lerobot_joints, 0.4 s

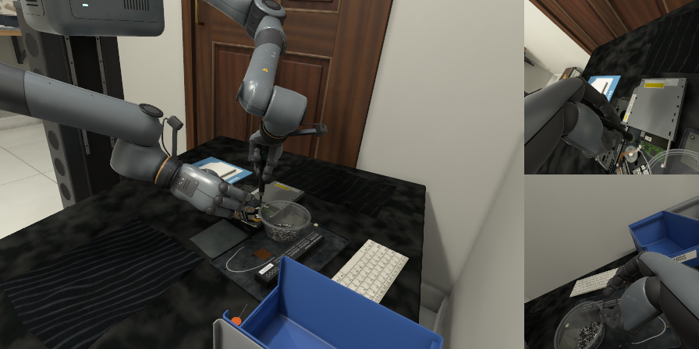R joints 36 50 -73 102 151 32 -16, 541 -29 637, 30 81 -50, 94 -34 1, 8, tips 16 29 123, 25 64 125, 6 44 75, -13 40 67. L joints 62 28 -83 74 89 -103 -160, 487 127 618, -7 -3 -100, 79 -62 -3, 8, tips 16 -34 123, 24 -57 124, 6 -59 124, -14 -43 56. Torso joints 526. Base. Camera 883 -468 960, -50 74 -44, 81 59 7
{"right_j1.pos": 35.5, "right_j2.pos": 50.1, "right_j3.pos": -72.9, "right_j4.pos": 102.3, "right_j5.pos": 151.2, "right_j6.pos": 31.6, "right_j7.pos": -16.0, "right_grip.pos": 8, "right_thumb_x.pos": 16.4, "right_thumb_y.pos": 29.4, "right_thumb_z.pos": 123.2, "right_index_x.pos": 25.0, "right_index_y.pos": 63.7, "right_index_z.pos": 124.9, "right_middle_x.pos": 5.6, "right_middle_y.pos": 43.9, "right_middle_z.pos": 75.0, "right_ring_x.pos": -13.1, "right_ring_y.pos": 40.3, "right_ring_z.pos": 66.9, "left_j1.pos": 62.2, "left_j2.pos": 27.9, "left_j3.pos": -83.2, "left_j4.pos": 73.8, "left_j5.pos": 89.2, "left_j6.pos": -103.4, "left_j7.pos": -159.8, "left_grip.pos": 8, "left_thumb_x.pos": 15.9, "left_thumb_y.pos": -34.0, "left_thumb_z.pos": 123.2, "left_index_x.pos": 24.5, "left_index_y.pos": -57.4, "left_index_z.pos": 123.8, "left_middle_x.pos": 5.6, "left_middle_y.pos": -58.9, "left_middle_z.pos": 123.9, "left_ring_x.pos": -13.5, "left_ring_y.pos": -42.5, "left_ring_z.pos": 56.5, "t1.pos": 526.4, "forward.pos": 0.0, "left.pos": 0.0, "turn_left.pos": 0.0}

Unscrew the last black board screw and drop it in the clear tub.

{"right_j1.pos": 35.5, "right_j2.pos": 50.1, "right_j3.pos": -72.9, "right_j4.pos": 102.3, "right_j5.pos": 151.2, "right_j6.pos": 31.6, "right_j7.pos": -16.0, "right_grip.pos": 8, "right_thumb_x.pos": 16.5, "right_thumb_y.pos": 29.4, "right_thumb_z.pos": 123.7, "right_index_x.pos": 25.0, "right_index_y.pos": 63.0, "right_index_z.pos": 124.9, "right_middle_x.pos": 5.6, "right_middle_y.pos": 43.9, "right_middle_z.pos": 75.2, "right_ring_x.pos": -13.2, "right_ring_y.pos": 40.3, "right_ring_z.pos": 67.0, "left_j1.pos": 62.1, "left_j2.pos": 27.7, "left_j3.pos": -83.3, "left_j4.pos": 73.6, "left_j5.pos": 89.1, "left_j6.pos": -103.3, "left_j7.pos": -159.9, "left_grip.pos": 0, "left_thumb_x.pos": 20.6, "left_thumb_y.pos": -69.9, "left_thumb_z.pos": 105.3, "left_index_x.pos": 23.0, "left_index_y.pos": -39.0, "left_index_z.pos": 115.2, "left_middle_x.pos": 5.6, "left_middle_y.pos": -39.0, "left_middle_z.pos": 112.1, "left_ring_x.pos": -13.4, "left_ring_y.pos": -42.4, "left_ring_z.pos": 56.6, "t1.pos": 526.5, "forward.pos": 0.0, "left.pos": 0.1, "turn_left.pos": 0.0}
